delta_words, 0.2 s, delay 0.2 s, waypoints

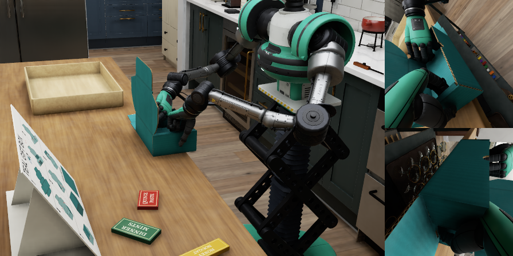R -145 680 1640, -74 63 -24, 32 1 -95, 0, tips 17 40 124, 24 52 126, 5 51 124, -13 49 121, -27 49 109. L -24 662 1461, -20 97 -13, 39 -5 -92, 4, tips 15 -38 122, 23 -57 124, 6 -57 124, -11 -43 55, -22 -42 50. Base. Camera 1552, 1 39 92, 100 -2 0

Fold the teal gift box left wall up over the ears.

R right 1 down 9 away 1 tipaway 0t500530485i495480490m500492495r501495498l501498499 L down 18 near 1 tipright 1 close 4t503484494i499507497m500508497r501501501l501501501 B500500500
